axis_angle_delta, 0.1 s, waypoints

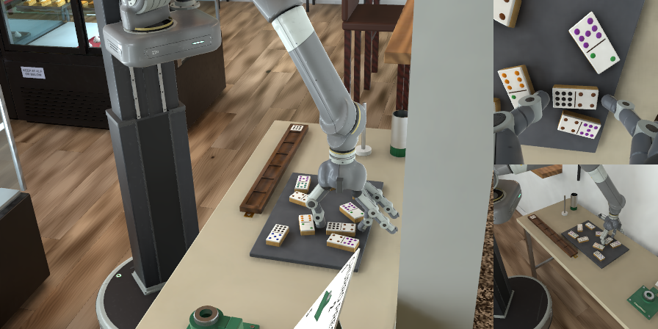R 676 208 42, 0 0 -100, 65 76 0, 77, tips 0 -51 176, 30 124 157, 0 49 178, -30 122 159. Base. Camera 1799 -590 963, -79 39 -48, 47 88 -6

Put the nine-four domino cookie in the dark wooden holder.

position: 0.0 0.0 -0.1; rotation: 0.46 -0.84 0.28 0.1; gripper: 7.8; thumb: 0.0 0.0 0.0; index: 0.0 0.0 0.0; middle: 0.0 0.0 0.0; ring: 0.0 0.3 -0.3
base: 0.1 0.0 0.0
